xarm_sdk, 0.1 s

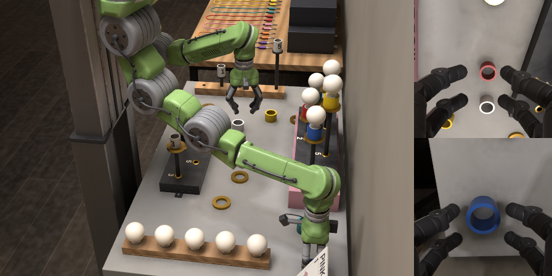R 560 -364 56, 0 0 -100, 0 100 0, 49, tips 19 -32 147, 18 33 146, -18 33 146, -18 -33 146. L 316 155 190, 0 -1 -100, -98 -17 0, 35, tips 19 26 147, 18 -25 146, -18 -25 146, -18 26 146. Base. Camera 515 -1399 1121, -17 81 -56, 98 18 -4
right.set_servo_cartesian([559.7, -363.5, 56.4, 179.9, -0.2, 180.0])
right.set_gripper_position(330)
right.move_thumb(18.8, -32.4, 146.7)
right.move_index(18.4, 32.6, 146.2)
right.move_middle(-18.4, 32.7, 146.3)
right.move_ring(-18.4, -32.8, 146.1)
left.set_servo_cartesian([316.1, 155.0, 190.3, -180.0, -0.3, -80.0])
left.set_gripper_position(236)
left.move_thumb(18.6, 25.8, 146.5)
left.move_index(18.4, -25.2, 146.4)
left.move_middle(-18.4, -25.3, 146.3)
left.move_ring(-18.4, 25.9, 146.3)
base.move(0.0, 0.0, 0.0)

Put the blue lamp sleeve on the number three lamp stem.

right.set_servo_cartesian([559.8, -363.2, 53.5, 180.0, -0.1, 180.0])
right.set_gripper_position(334)
right.move_thumb(18.8, -32.7, 146.8)
right.move_index(18.4, 32.9, 146.3)
right.move_middle(-18.4, 33.1, 146.3)
right.move_ring(-18.4, -33.2, 146.2)
left.set_servo_cartesian([316.1, 154.8, 190.4, -179.9, -0.3, -80.0])
left.move_thumb(18.3, 26.0, 146.5)
left.move_index(18.4, -25.8, 146.3)
left.move_middle(-18.4, -25.8, 146.3)
left.move_ring(-18.4, 26.0, 146.3)
base.move(0.1, 0.0, 0.0)
